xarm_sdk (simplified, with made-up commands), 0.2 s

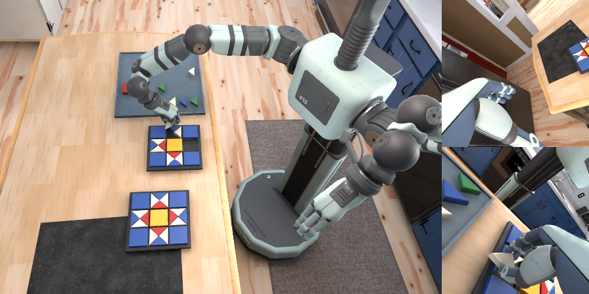R 476 -345 56, -1 1 -100, -76 64 1, 18, tips 13 23 104, 20 53 106, 5 54 105, -8 36 47. L 473 279 415, 0 0 -100, -100 0 0, 81, tips 13 10 103, 18 -89 104, 3 -89 105, -11 -90 102. Base. Camera 820 349 1021, -38 -42 -82, -82 57 8
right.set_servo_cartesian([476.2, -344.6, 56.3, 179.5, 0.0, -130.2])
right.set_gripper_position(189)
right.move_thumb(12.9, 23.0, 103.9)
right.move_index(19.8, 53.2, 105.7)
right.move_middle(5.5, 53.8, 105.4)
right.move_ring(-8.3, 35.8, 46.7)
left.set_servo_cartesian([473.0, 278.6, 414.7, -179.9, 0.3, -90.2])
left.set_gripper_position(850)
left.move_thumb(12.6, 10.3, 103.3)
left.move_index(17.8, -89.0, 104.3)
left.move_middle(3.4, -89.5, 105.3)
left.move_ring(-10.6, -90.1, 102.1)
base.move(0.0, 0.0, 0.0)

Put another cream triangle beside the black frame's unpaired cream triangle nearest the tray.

right.set_servo_cartesian([488.9, -325.4, 54.4, 179.4, 0.4, -120.4])
right.set_gripper_position(36)
right.move_thumb(14.1, 31.9, 101.5)
right.move_index(18.9, 48.1, 104.4)
right.move_middle(5.4, 49.8, 104.1)
right.move_ring(-8.2, 35.4, 47.1)
left.set_servo_cartesian([472.5, 278.5, 414.7, -179.9, 0.3, -90.1])
base.move(0.1, -0.1, 0.0)
